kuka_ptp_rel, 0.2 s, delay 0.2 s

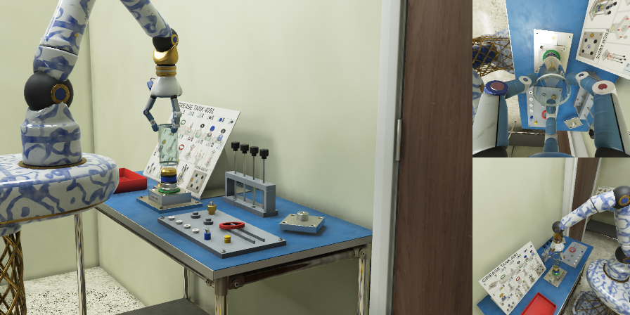R joints -14 18 8 114 -3 49 48, 437 150 223, 0 0 -100, 92 -40 0, 51, tips 0 -33 146, 30 17 146, -29 16 146. Torso joints 581. Base. Camera -327 -1491 472, 51 84 -19, 85 -52 0

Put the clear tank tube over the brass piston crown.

PTP_REL {A1 -0.04, A2 0.64, A3 -0.09, A4 0.31, A5 -0.13, A6 -0.93, A7 0.06}
GRIP(36.0)
